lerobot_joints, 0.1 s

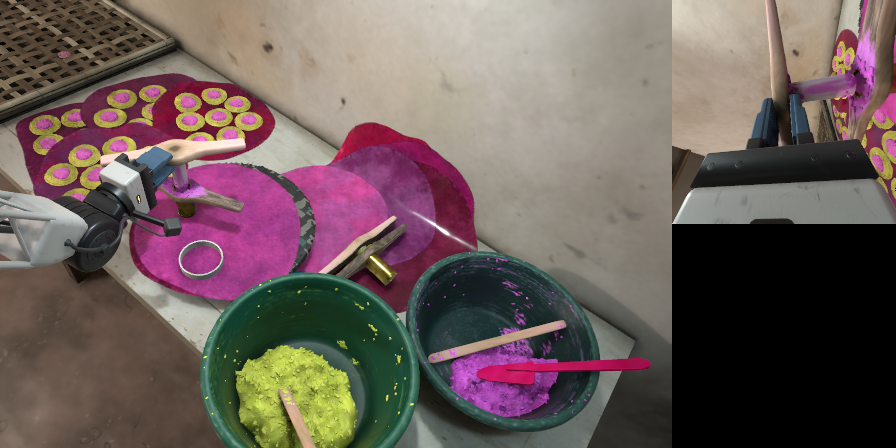R joints -12 -29 83 86 1 -51 -91, 764 158 206, 98 20 0, 0 0 -100, 18. Camera 415 -435 857, 54 34 -77, 63 -77 10
{"j1.pos": -12.2, "j2.pos": -29.2, "j3.pos": 83.4, "j4.pos": 86.3, "j5.pos": 1.1, "j6.pos": -50.7, "j7.pos": -90.8, "grip.pos": 19}

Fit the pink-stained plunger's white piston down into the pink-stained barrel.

{"j1.pos": -12.2, "j2.pos": -29.0, "j3.pos": 83.5, "j4.pos": 86.2, "j5.pos": 1.1, "j6.pos": -51.0, "j7.pos": -90.8, "grip.pos": 13}
